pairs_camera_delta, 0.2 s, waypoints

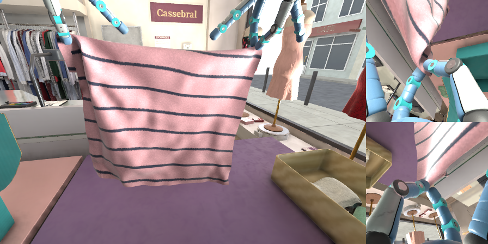R 150 -157 318, -8 75 66, -21 -66 72, 0, tips 0 -5 121, 96 0 108, 0 9 122, -96 0 108. L -186 -134 251, -8 74 67, 52 60 -60, 0, tips 0 3 120, 92 0 112, 0 -10 122, -96 0 109. Base. Head -12 22. Camera 1222, 0 -93 -38

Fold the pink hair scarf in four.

R: position x=+0 y=+0 z=+0 thumb thumb_x=+0 thumb_y=+7 thumb_z=-4 index index_x=+0 index_y=+0 index_z=+0 middle middle_x=+0 middle_y=-10 middle_z=-5 ring ring_x=+0 ring_y=+0 ring_z=+0 | L: position x=+0 y=+0 z=+0 rotation rx=+0.1 ry=+0.1 rz=+0.1 thumb thumb_x=+0 thumb_y=-5 thumb_z=-3 index index_x=+2 index_y=+0 index_z=-2 middle middle_x=+0 middle_y=+10 middle_z=-5 ring ring_x=-1 ring_y=+0 ring_z=-1 | base forward=+0 left=+0 turn_left=+0.0
